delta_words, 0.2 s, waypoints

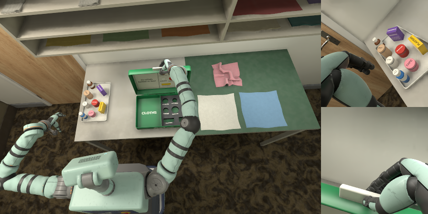R -63 874 640, -59 79 18, 10 -16 98, 5, tips 12 31 104, 15 48 106, 3 49 105. L -670 944 316, 0 100 0, 3 0 -100, 81, tips 13 10 103, 18 -89 104, 3 -90 105. Base. Camera 1209, -7 92 39, 100 7 0

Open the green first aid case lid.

R right 1 away 2 tipaway 0 close 5t503518493i502486494m501494497 L right 1 near 1 B500501501
